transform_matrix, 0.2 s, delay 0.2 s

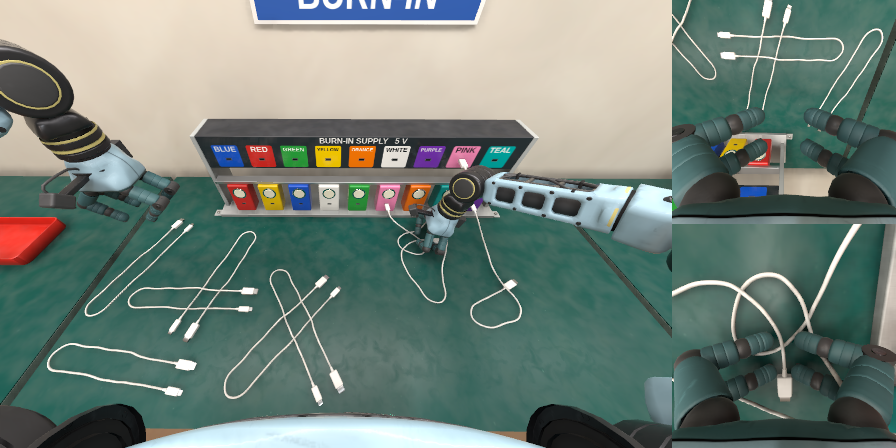R 501 -244 -4, 3 18 -98, 99 -11 1, 17, tips 19 -17 109, 19 17 109, -19 15 108, -19 -15 108. L 406 345 213, 0 0 -100, 0 100 0, 33, tips 19 25 110, 19 -25 110, -19 -25 110, -19 25 110. Base. Head 0 50. Camera 130 1 520, 64 0 -77, 0 -100 0
right matrix: 0.106 0.994 0.026 0.501 0.977 -0.109 0.184 -0.244 0.185 0.006 -0.983 -0.004; gripper: 0.017; thumb: 0.019 -0.017 0.109; index: 0.019 0.017 0.109; middle: -0.019 0.015 0.108; ring: -0.019 -0.015 0.108
left matrix: -1.000 -0.002 -0.001 0.406 -0.002 1.000 -0.001 0.345 0.001 -0.001 -1.000 0.213; gripper: 0.033; thumb: 0.019 0.025 0.110; index: 0.019 -0.025 0.110; middle: -0.019 -0.025 0.110; ring: -0.019 0.025 0.110
base: 0.000 0.000 0.000
head: 0.001 0.874

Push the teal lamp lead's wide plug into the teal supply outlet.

right matrix: 0.106 0.994 0.024 0.501 0.977 -0.109 0.184 -0.245 0.185 0.004 -0.983 -0.005; gripper: 0.007; thumb: 0.019 -0.012 0.109; index: 0.019 0.012 0.109; middle: -0.019 0.011 0.109; ring: -0.019 -0.011 0.109
left matrix: -1.000 -0.002 -0.002 0.407 -0.002 1.000 0.000 0.345 0.002 0.000 -1.000 0.213; gripper: 0.034
head: 0.000 0.873
